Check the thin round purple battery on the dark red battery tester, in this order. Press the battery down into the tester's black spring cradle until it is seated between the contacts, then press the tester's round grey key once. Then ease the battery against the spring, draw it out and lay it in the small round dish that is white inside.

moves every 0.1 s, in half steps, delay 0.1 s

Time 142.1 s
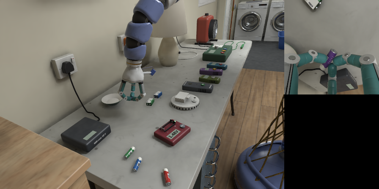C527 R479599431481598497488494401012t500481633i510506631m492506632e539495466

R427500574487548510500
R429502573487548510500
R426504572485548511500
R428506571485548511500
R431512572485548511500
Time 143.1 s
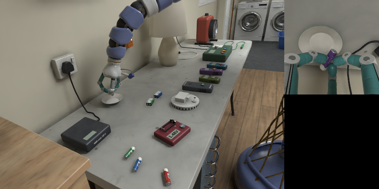C527 R451605458469595494435474429012t500481633i509506631m492506632e529506481

hold
hold
hold
R502506499
R504516500499500503500
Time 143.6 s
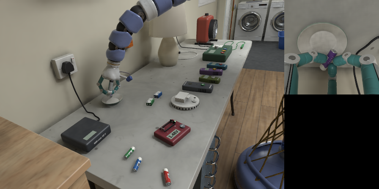C527 R450607459467594494432472432012t500481633i509506631m492506632e529507481

R504528500
R504534500
R504532500
R506526499
R504518500
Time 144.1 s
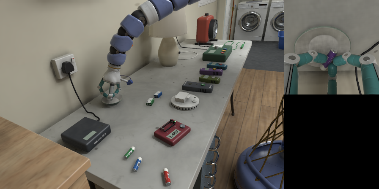C527 R450612459466594494433471432012t500481633i509506631m492506632e530514481

R503510501
hold
R502500499
hold
hold
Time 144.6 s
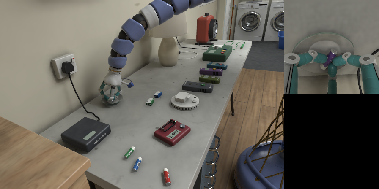C527 R450615459466594494433471432011t500481633i509506631m492506632e530516481

Rt500502499i500499500m501499499
Rt500501500i500500501m500499500
Rt500498500i502501500m498501500
Rt500495500i504502500m496502500
Rt500495500i505503500m495503500
Rt500499500i506503501m492504501
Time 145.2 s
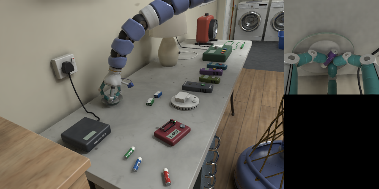C527 R450615459466594494433471432016t500478633i511508631m490507632e530516481

Rt500502500
Ri504501501
R503494498m498500500
R503488498m499500500
R502480499i501500501
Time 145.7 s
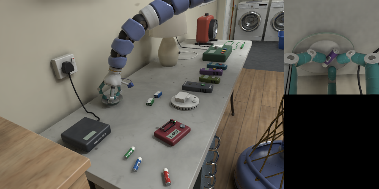C527 R450614459466594494433471432025t500479633i517510632m483511633e530515481

R502472499m499500500
R506456499e498466508
R511438499e503454517
R518422499e510438522
R526418501
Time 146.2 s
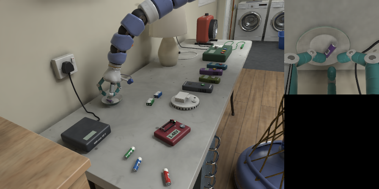C527 R451607459466594494433471432026t500479633i518510633m482510633e530505483

R533418502
R540426505
R540428505e525426511
R543438507e533450522
R538450506e535474529
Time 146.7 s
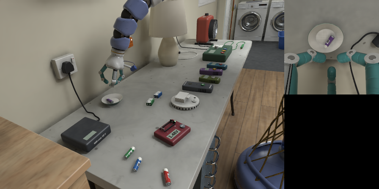C527 R457592461465594494433471432026t500479633i518510633m482510633e535488485

R526470501e522494522
R512484498499500498500e508504514
R505494497
hold
hold
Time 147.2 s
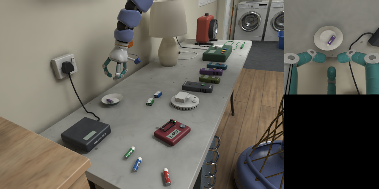C527 R461587461466594494432471432026t500479633i518510633m482510633e538486488

hold
hold
hold
hold
hold
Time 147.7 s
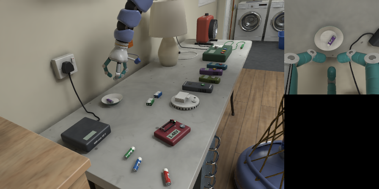C527 R461587461466594494432471432026t500479633i518510633m482510633e538487488

hold
hold
hold
hold
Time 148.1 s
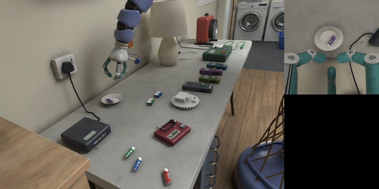C527 R461587461466594494432471432026t500479633i518510633m482510633e538487488

hold
hold
R503498498
done
